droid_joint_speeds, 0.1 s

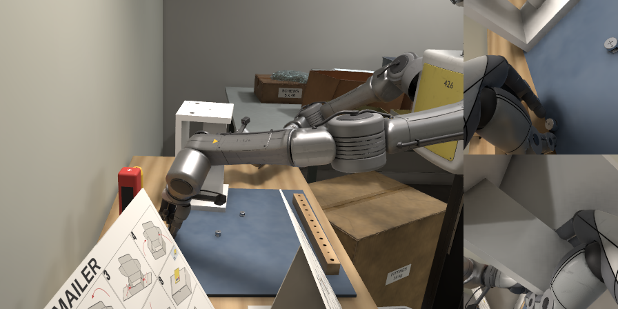R joints 34 46 -52 92 20 13 123, 700 -104 157, 3 100 -1, 100 -3 3, 20, tips 15 25 131, 23 67 131, 5 55 131, -11 65 130. L joints 78 28 -81 47 121 -49 -76, 817 100 34, 24 3 -97, -1 100 3, 12, tips 15 -31 134, 16 -70 136, 7 -47 80, -11 -44 71. Torso joints 683. Base. Camera 805 1023 590, -13 -93 -35, -99 12 6

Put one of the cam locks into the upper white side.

[0.00, 0.00, 0.00, 0.00, 0.00, 0.00, 0.00, 0.95, 0.000, 0.000, 0.000, 0.000, 0.000, 0.000, 0.000, 0.000, 0.000, 0.000, 0.000, 0.000, -0.02, -0.02, 0.02, -0.04, -0.01, 0.00, -0.02, 0.89, 0.000, 0.000, 0.000, 0.000, 0.000, 0.000, 0.000, 0.000, 0.000, 0.000, 0.000, 0.000, 0.000, 0.000, 0.000, 0.00]
